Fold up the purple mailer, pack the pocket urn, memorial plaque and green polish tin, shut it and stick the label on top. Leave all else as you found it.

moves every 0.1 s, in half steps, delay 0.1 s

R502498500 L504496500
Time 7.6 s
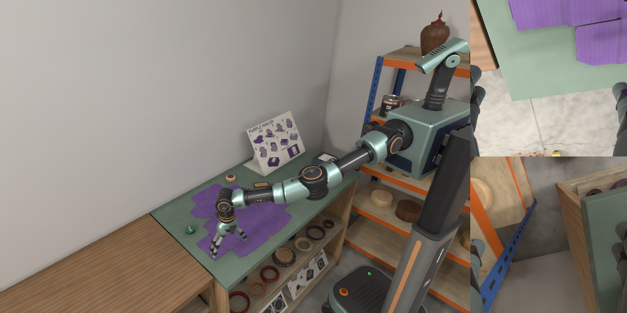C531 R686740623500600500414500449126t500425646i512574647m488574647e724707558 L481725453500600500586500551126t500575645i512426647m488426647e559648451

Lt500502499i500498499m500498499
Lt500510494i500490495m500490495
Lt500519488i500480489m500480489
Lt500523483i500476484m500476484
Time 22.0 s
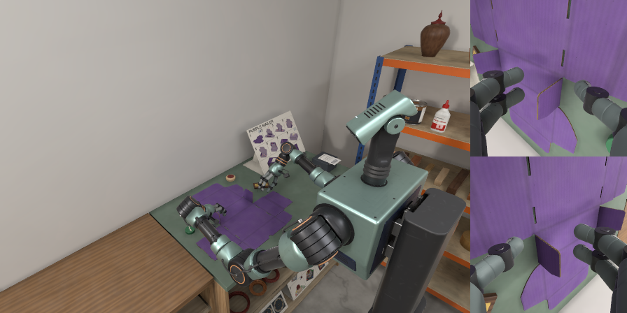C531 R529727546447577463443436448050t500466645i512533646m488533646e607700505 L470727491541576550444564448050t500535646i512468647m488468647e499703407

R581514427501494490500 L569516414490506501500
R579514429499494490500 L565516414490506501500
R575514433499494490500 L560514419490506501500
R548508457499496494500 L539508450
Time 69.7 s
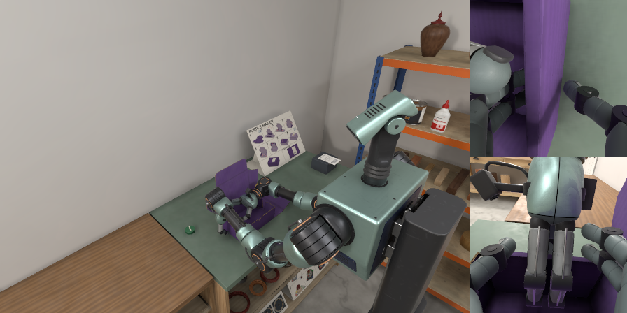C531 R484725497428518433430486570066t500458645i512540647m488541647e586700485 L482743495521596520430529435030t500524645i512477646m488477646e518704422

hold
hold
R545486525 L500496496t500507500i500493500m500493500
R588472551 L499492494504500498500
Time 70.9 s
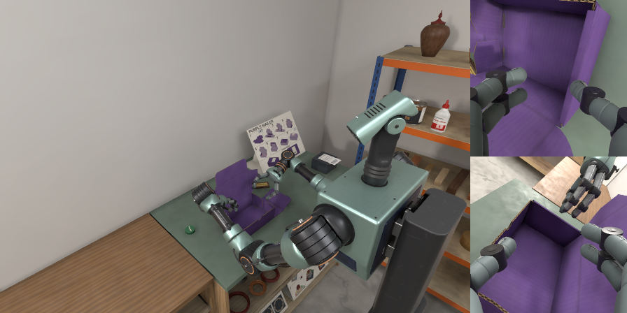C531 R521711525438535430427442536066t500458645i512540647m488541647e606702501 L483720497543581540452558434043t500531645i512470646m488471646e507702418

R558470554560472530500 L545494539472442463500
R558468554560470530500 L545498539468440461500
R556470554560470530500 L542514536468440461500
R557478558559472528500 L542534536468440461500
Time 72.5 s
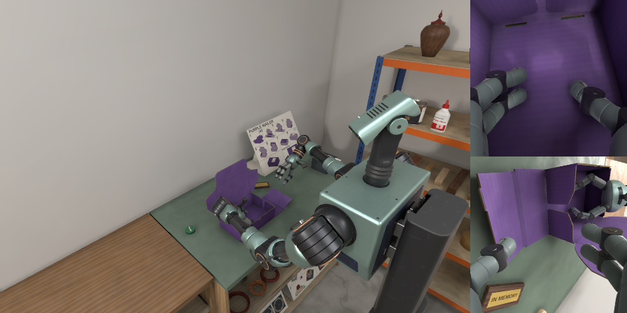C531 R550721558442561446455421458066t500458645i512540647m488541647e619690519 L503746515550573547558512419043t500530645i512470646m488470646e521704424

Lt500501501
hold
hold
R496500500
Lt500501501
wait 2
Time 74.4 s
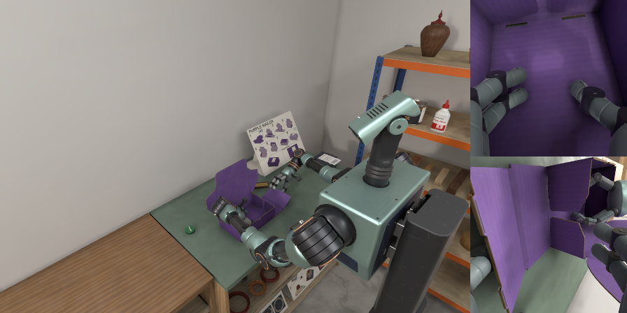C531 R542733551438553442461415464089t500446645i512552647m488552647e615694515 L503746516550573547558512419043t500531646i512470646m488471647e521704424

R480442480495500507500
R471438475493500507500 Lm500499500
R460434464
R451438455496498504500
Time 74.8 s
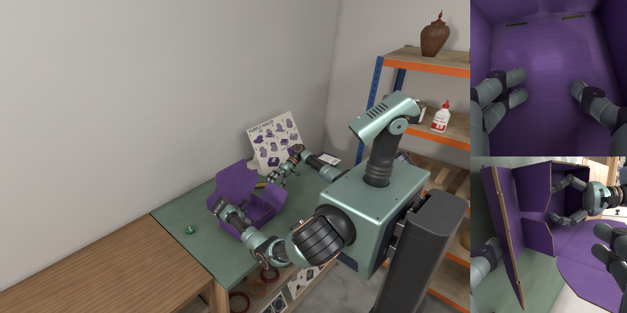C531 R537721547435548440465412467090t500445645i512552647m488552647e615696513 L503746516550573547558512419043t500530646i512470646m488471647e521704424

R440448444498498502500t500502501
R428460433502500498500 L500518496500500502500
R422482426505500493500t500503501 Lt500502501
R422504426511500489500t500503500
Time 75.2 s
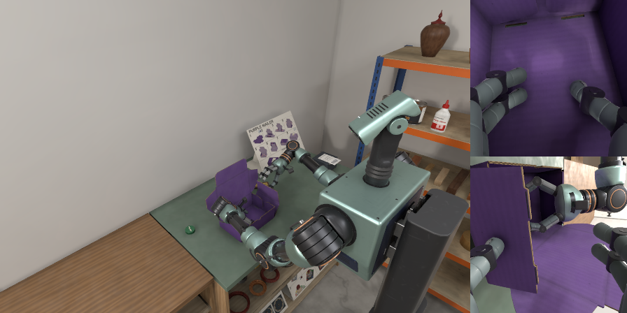C531 R525710535436547440466412467090t500445646i512552647m488552647e608698508 L503746516550573547558512419043t500530646i512470646m488470646e520704424

R433524439514500484500
R453538459518500480500
R473546475518500480500 Lm500500501
R485540488516500484500t500499500
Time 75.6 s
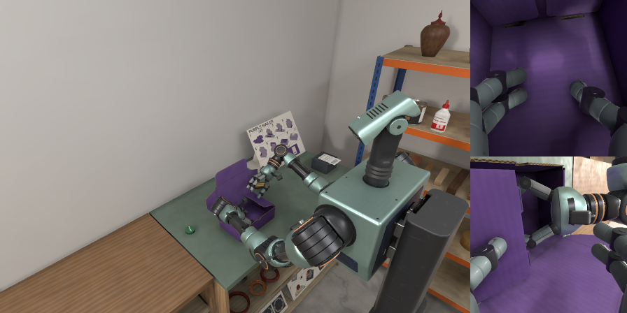C531 R512714523442560446456420459087t500448646i512552647m488552647e596700497 L503746515551573547558512419043t500530646i512470646m488470646e520704424

R509484511502500498500
R536424534485500514500t500497500
R561406558478500522500t500497500
R574422570480500522500t500497500
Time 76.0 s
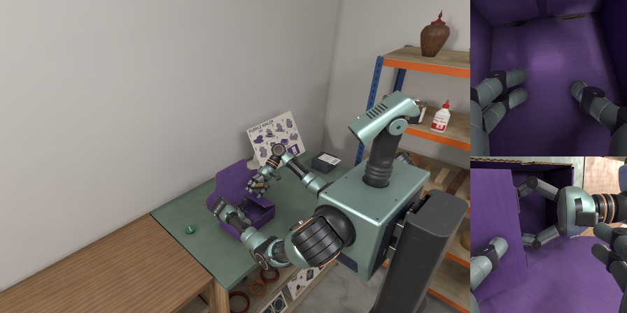C531 R513711524443563447454422457087t500448646i512552647m488552647e596699499 L503746516551572547558512419043t500531646i512470646m488471647e521704424

R581452578484500518500
R581482578487500513500t500499500
R574512570t500501500
R561536558t500501500
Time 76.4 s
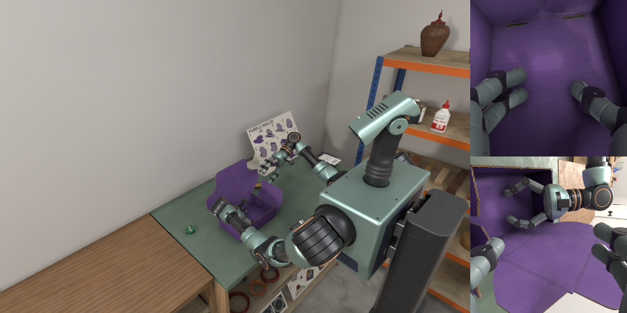C531 R530700540436548440465412467090t500446646i512552647m488552647e611695513 L503746516550573547558512419043t500531646i512470646m488471647e520704424

R552566549 Lm500499500
R538592538
R513612513
R484610486
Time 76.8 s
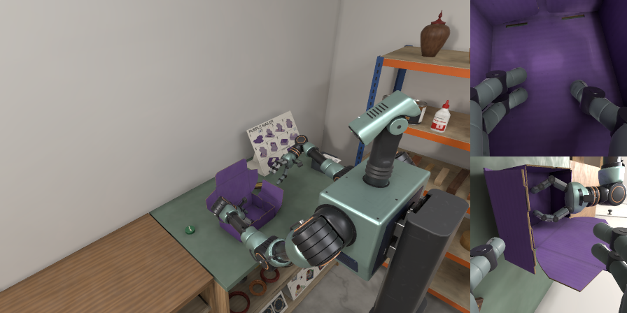C531 R542713551435547440466412468089t500446646i512552647m488552647e617692517 L503746516550573547558512419043t500530646i512470646m488471647e520704424

R462590464502500498500
R451556453504500496500
R453506457
R460464464
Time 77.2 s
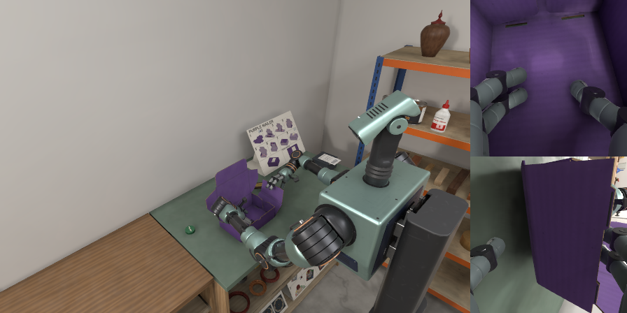C531 R535732545436548440465412467089t500446646i512552647m488552647e612696512 L503746516551573547558512419043t500530646i512470646m488471646e520704424

R464452468498500502500
R464458466495500507500
R462470464491500509500
R462480466491500509500 Lt500503500m500499501
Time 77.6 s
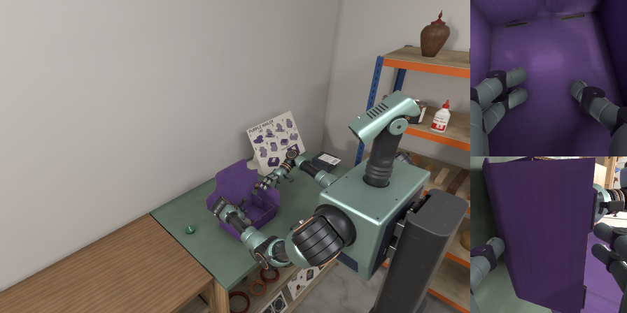C531 R527724538435546440466411468089t500446646i512552647m488552647e610699507 L503746516551573547558512419043t500530646i512470646m488470646e520704424

R476490479
R491496491496500502500
Lt500502501
Rt500502500
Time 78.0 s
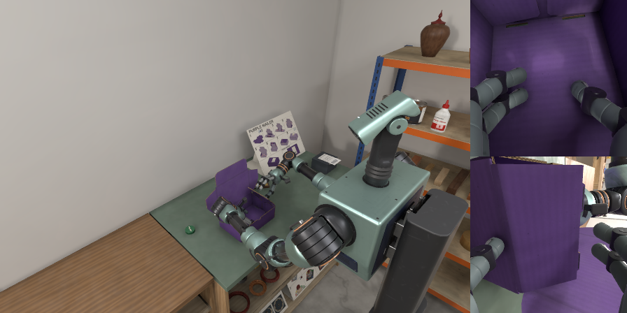C531 R522721533433541438470409472090t500445645i512552647m488552647e608700505 L503746516550573547558512419043t500531645i512470646m488471646e521704424

R498500498t500506500i500496500m500496500
R496506496504500498500t500513500i500489500m500489500 Lt500501501m500498501
R494512497505500493500i500488500m500488500
R494518497509500491500t500510500i500488500m500488500
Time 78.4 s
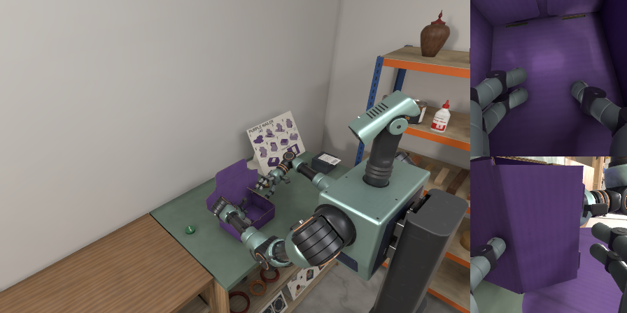C531 R522722533434542438469409471083t500449645i512548647m488549647e607701505 L503746516550573547558512419043t500531645i512470646m488471646e521704424

R493522495511500489500t500507500i500488500m500488500 Lm500498501
R495526494513500487500t500506500i500488500m500488500
R493530495514500484500t500505501i500488500m500488500 Lm500498501
R494532497516500482500t500499501i500488500m500488500
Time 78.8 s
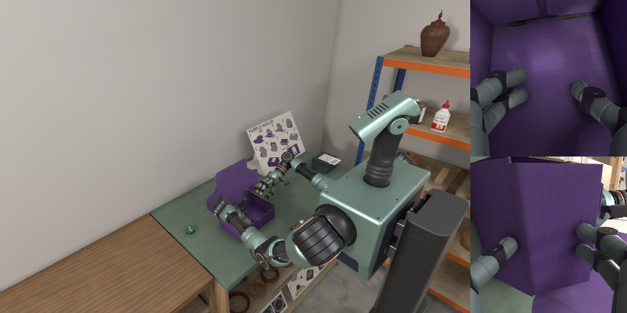C531 R522726533437552442462415464057t500460645i512534647m488534647e606701503 L503746516550573547558512419043t500531645i512470646m488471647e521704424

R496530496516500482500t500501500i500499499m500499499 Lt500502502
R496528496516500482500t500505499i500499499m500499499
R498524498516500482500
R500520500516500480500t500506499i500495499m500495499 Lt500502501
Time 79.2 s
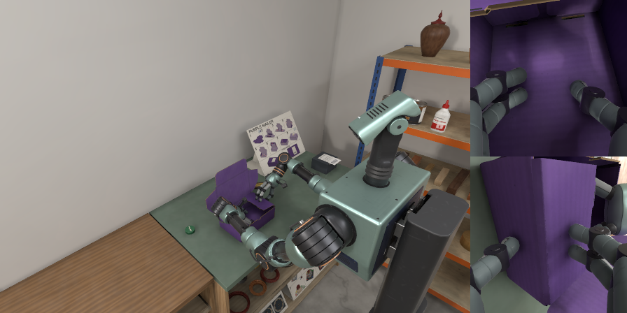C531 R521732532445566449452425455049t500462645i512528646m488528646e603702500 L503746515550573547558512419043t500530646i512470646m488470647e520704424

R500520498518500480500i500494499m500494499 L500518496
R498518498520500480500t500503500i500495500m500495500
R498518498520500478500t500503500i500496500m500496500
R498516500520500478500t500504500i500496500m500496500
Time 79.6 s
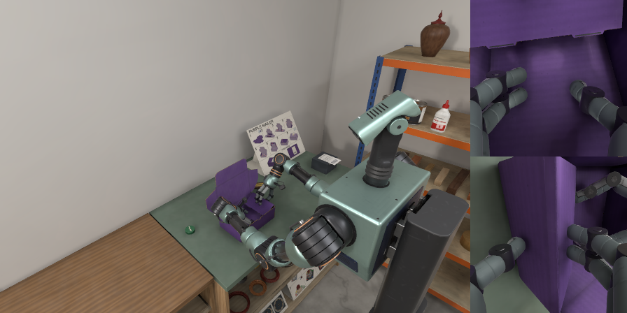C531 R521736532455579458443439446040t500468644i512525646m488525646e599702497 L503746515550573547558512419043t500530646i512470646m488470647e520704424

R500514500520500478500t500505499i500495499m500495499 Lm500498500
R500514500520500478500t500506499i500494499m500494499 Lt500503500
R498514500520500480500t500506499i500493499m500493499
R498512500518500482500t500506499i500493499m500493499
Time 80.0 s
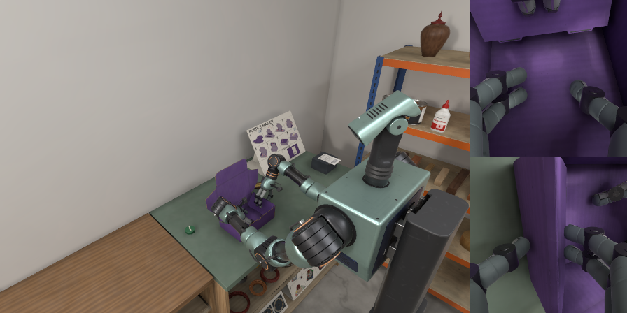C531 R521740532469590471434457438032t500473644i512522645m488522645e593701492 L503746515551572547558512419043t500530646i512470646m488470647e520704424

R500508500514500484500t500506499i500493499m500493499
Rt500506499i500493499m500493499
Rt500507499i500492499m500492499
R500500502t500507498i500492498m500492498 L500500502500500500500t500503501
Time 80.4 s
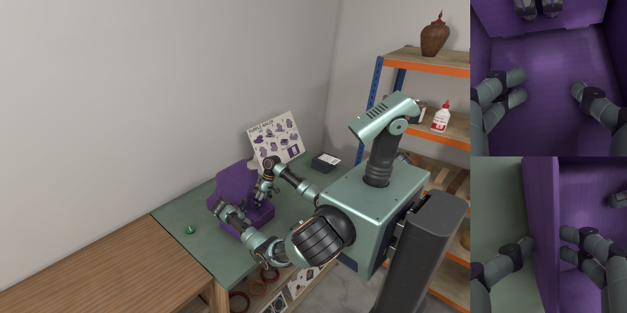C531 R521741532478596480430471435021t500479643i512517645m488517645e589701489 L503746516550572547558512419043t500530645i512470646m488470646e521704424

Rt500509498i500491498m500491498
R500500500t500510497i500490497m500490497
Rt500511497i500490497m500490497 Lt500501501
Rt500512496i500489497m500489497 Lm500499501
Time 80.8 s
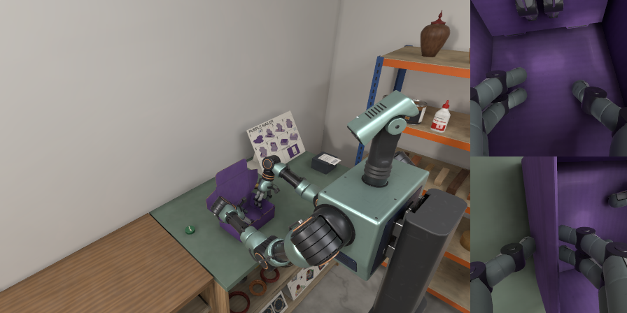C531 R521741533479596480430471435018t500480644i512515645m488515645e589701488 L503746516551572547558512420045t500532646i512470646m488470647e520704424

Rt500513496 Lt500500501
Rt500514495i500489496m500489496 L502498498t500504500i500496500m500497500
R502504500t500515495i500489496m500488496 L506472497504502500500t500513499i500489500m500489499
R506506499498500502500t500516494i500487495m500487495 L512440501510502495500t500515499m500489499
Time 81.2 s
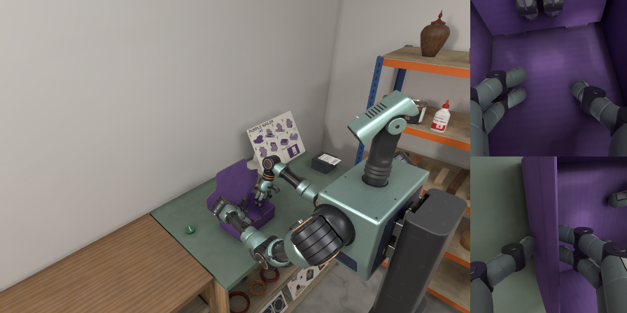C531 R521741533479596480430471434016t500480644i512513646m488513646e589701488 L503746516551572547558512419046t500532646i512470646m488469647e521704424

R508506501493500509500t500516494i500486495m500486495 L519424508517502486500t500507499m500493499
R508504503486500516500t500516494i500485494m500485494 L526426515522502480500t500501500m500498500
R511502505482500518500t500516494i500484494m500484494 L528428521525500475500t500497500
R511502505482502518500t500515494i500483493m500482493 L531434525529500471500t500498500
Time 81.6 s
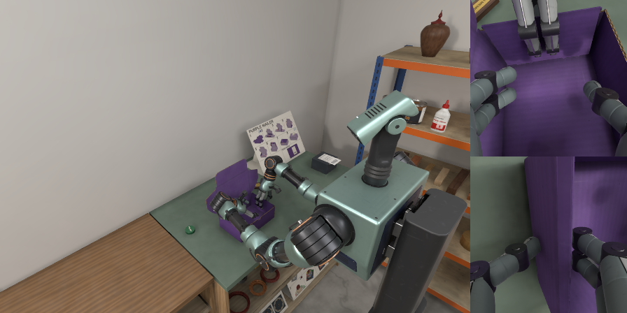C531 R522742533473593475432464436011t500485643i512512646m488512646e592702490 L507732518557562554558515420067t500544645i512460646m488459646e521705423

R508502503489502511500 L533458527531502468500
R506504501496500504500 L535484530533502468500
R504504500505500493500 L533506531531500470500
R502504498514500484500t500515494i500483492m500483492 L533516529525500475500
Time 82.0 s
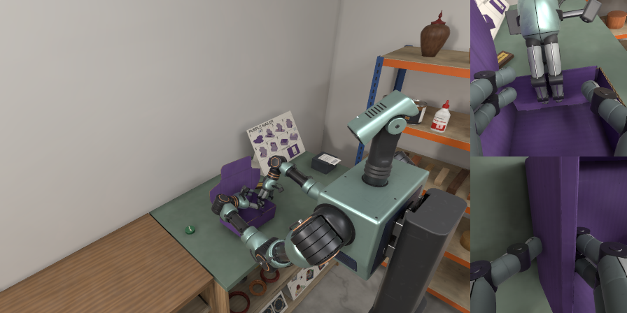C531 R523742534466588468435453440006t500487642i512510646m488510646e596702494 L514722525569534564562519424066t500542645i512460646m488459647e521705423

R500504496518500482500 L531520525514500484500
R500506496516500482500 L526518519
L517512512
R504506500504500496500 L509504505500500500500
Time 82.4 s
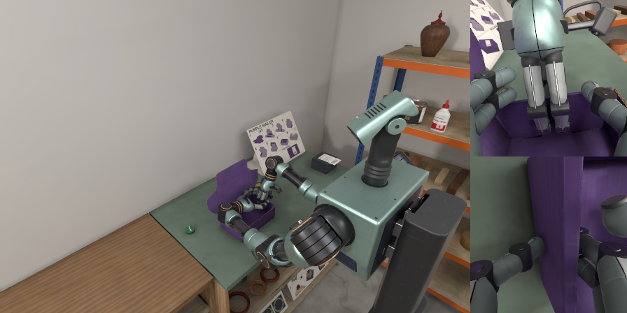C531 R523742534476595479431468435004t500488642i512509645m488509646e591702490 L520725530572518567564520426066t500542645i512460646m488459647e522703425

R504506500
hold
hold
L500504500
L500510500
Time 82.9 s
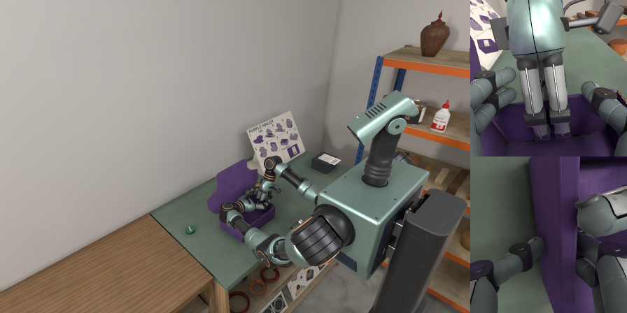C531 R523742534478595480431470435003t500489642i512509645m488509645e590701489 L521726531572518567564520426066t500542645i512460646m488459647e523703426

R504508500 L500514498
R504512500 L502520498
R504516500 L502528498
R502518500 L500534498
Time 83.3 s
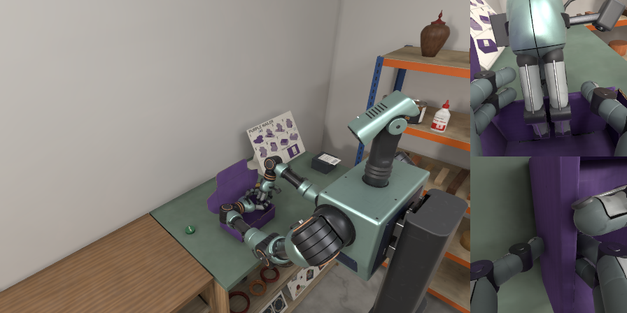C531 R523742534477595480431470434003t500488642i512509645m488509645e590701489 L521727531572517567564519426065t500541645i512460646m488459647e522702427

R502522500t500512495m500483491 L500538500
R502524500 L498540500t500502501
R502524498 L498542500
R502526498t500512495i500484493m500484493 L498542498t500503501
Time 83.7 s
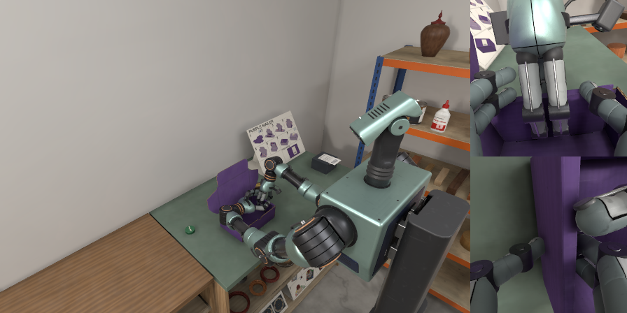C531 R523743534477596481431470434003t500490641i512510645m488510646e590701490 L522728531573515566564518425064t500540645i512460646m488459647e520701428

R502528498 L496542498
R502528498 L496542498t500504501
R502528498 L496542498
Lt500505501
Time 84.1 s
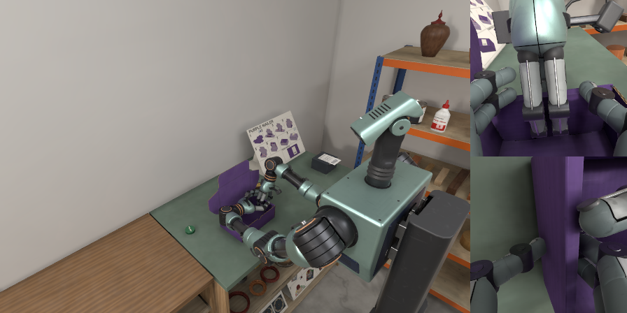C531 R523743534477595481431470434003t500491640i512510646m488510646e591701490 L521728531573514566564517425063t500540645i512460646m488459647e519700428

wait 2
R502518498t500506498i500491496m500490496 Lt500506500
R502508498t500501500i500499500m500499500 L498538498
R500504498t500499500i500501500m500501500 L500526498499498510500
R500498498t500498500i500502500m500502500 L502512498
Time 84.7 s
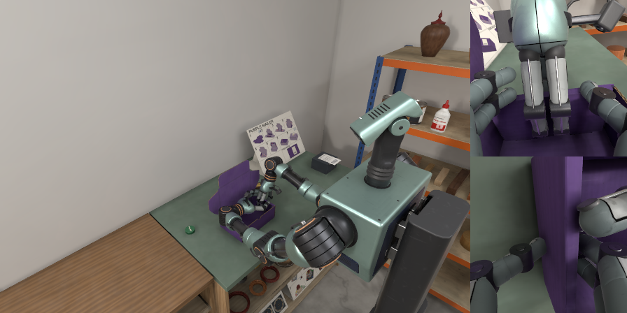C531 R523743534477596481431470434004t500490640i512511646m488511646e590701490 L521728531573514567565516425065t500541645i512460646m488459647e519701428

R502480498494500505500t500496500i500503499m500503499 L504496500497498508500
R502460498489500511500t500491502i500510500m500510500 L501480492496498504500
R504440500484500518500t500480504i500516500m500516500 L482466460
R506428499482500520500t500483504i500514501 L458464424t500498500
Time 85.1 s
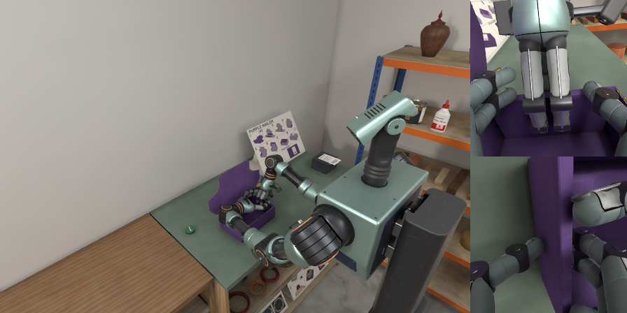C531 R523740534475594476432465436013t500485641i512515646m488515646e592702491 L520727531572517567565514426069t500545646i512460646m488459647e522703426

R504414500478500522500t500490502 L441464406499502508500t500497500
R506412501475500525500t500498501 L436466406496504515500t500497500
R522430520477500525500t500500501 L432468415493506527500t500498500
R538450536479500524500i500501500 L431470417490508539500
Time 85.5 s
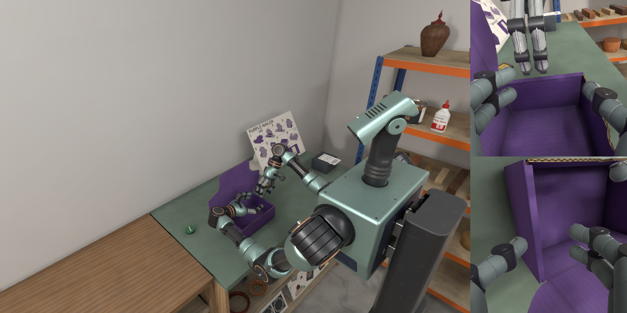C531 R524722534460584463439445443042t500470645i512528647m488529646e596699499 L509720514571523566564517425067t500543646i512460646m488459647e518709414

R531474527486500516500 L431468417487508546500
R515490508 L435470423487508544500
L459482452493506527500
R498500496500500500500 L484494482
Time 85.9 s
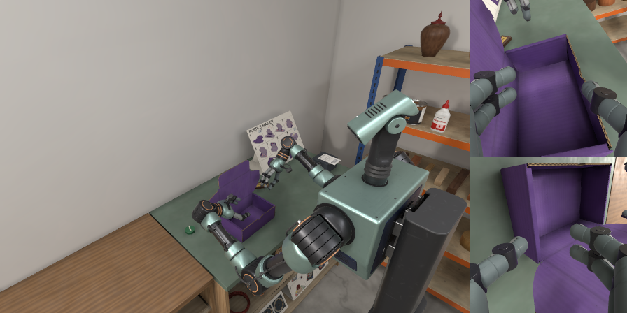C531 R529715539451574454446433449042t500470645i512529647m488529646e604698506 L494714496563550559553528420066t500542646i512460646m488459647e508709405

hold
hold
hold
hold
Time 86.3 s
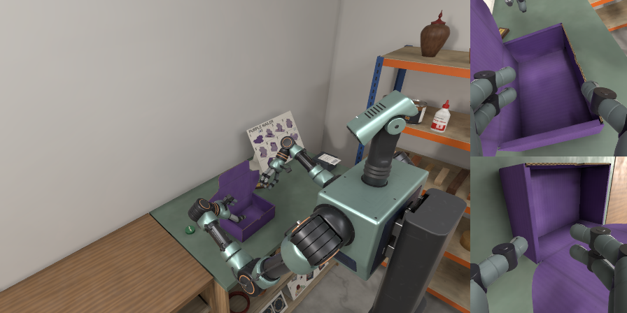C531 R528716539451574454446433450042t500470645i512529647m488529646e604698506 L492713494562553558551530419066t500542646i512460646m488459647e506708404

R504498496
R503498494
R504498496 L504498498
L504498498
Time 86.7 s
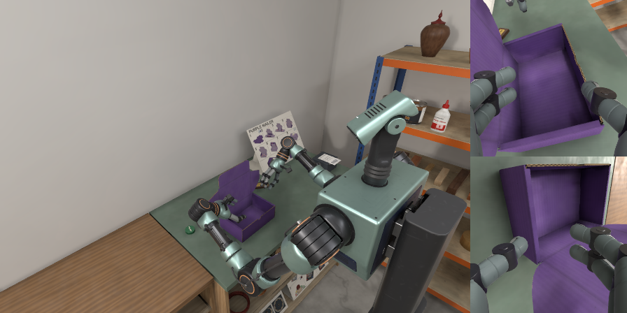C531 R529715539451574454446433449042t500470645i512529647m488529646e604698506 L492713494562553558551530419066t500542646i512460646m488459647e506708404

hold
hold
R545502507514510498500 L495508470
R588504515530520497500 L490518445
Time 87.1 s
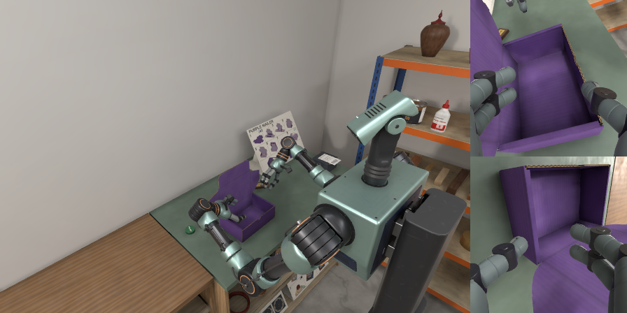C531 R529715539450575455445433449042t500470645i512529647m488529646e604698506 L492713494562553558551530419066t500542646i512460646m488459647e506708404

R614506514538526498500 L492520428
R620506513540528498500 L492520424
R623508517540528496500 L492518443
R615508518540526496500 L497508474
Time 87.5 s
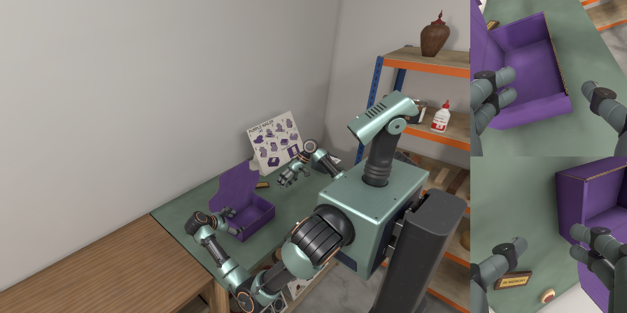C531 R554717543447584489433451445042t500470645i512529647m488529646e630707502 L489718479562553558551530419066t500542646i512460646m488459647e504711389

R588506515530520497500
R545502507514510498500
hold
R498498496500500500500 L498500498
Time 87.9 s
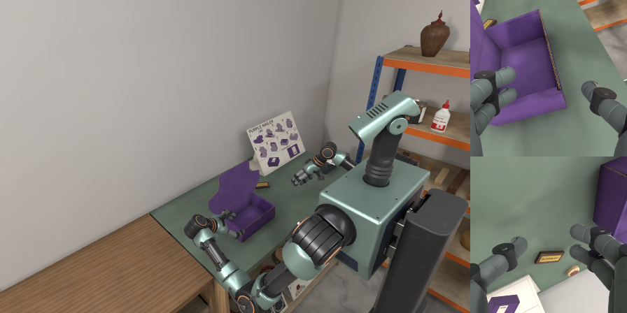C531 R569719547449585510425462446042t500470645i512529647m488529646e659703501 L489719477562553558551530419066t500542646i512460646m488459647e503711386

hold
hold
hold
hold
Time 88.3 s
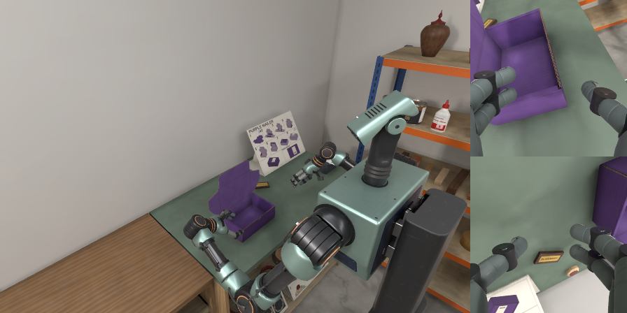C531 R569718546449585510425462446042t500470645i512529647m488529646e659702501 L489719477562553558551530419066t500542646i512460646m488459647e503711386

R502500500 B501501506
B502504519
B504507533
L496500496500500500500 B505509546
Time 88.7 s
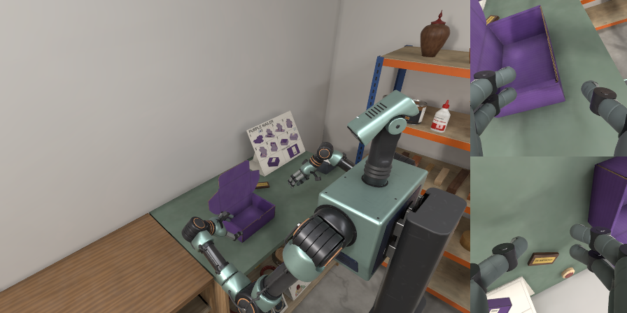C531 R563719545448585508428461443042t500470645i512529647m488529646e656702502 L486719473560553560553530421066t500542646i512460646m488459647e503711383

B506512558
B507513565
B507515571
L502498496 B507515573
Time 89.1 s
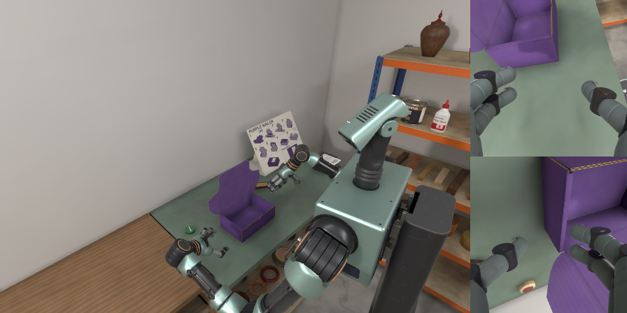C531 R532719535448585499439461431042t500470645i512529647m488529646e634702509 L469719450548553570567530432066t500542646i512460646m488459647e502711367

B507515572
B507514572
B506512563
B506511554
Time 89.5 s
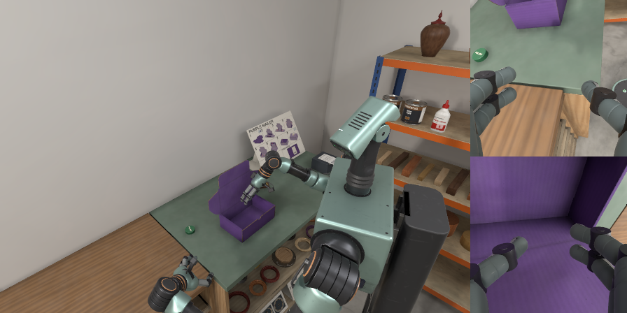C531 R499719515449585488455462419042t500470645i512529647m488529646e604702512 L456719419532553579580530448066t500542646i512460646m488459647e506711345

B505508542
B503506530
B501503515
hold
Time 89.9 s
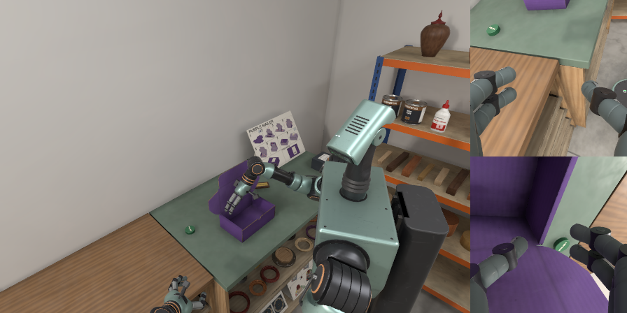C531 R483719502451585482465462415042t500470645i512529647m488529646e585702511 L451719402523553582585530457066t500542646i512460646m488459647e511711332

hold
hold
hold
hold
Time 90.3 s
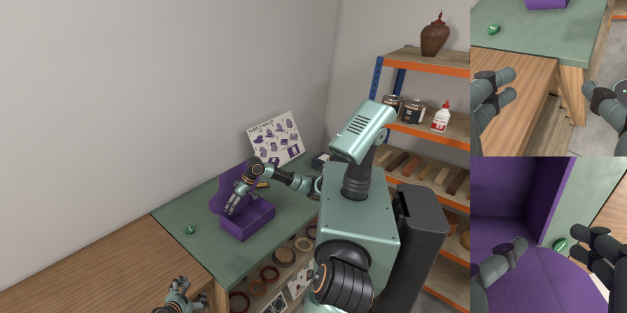C531 R484719503451585482465462415042t500470645i512529647m488529646e585702511 L452719402522553582585530457066t500542646i512460646m488459647e511711331

hold
hold
hold
R526456521516510502500t500495500i500505500m500505500
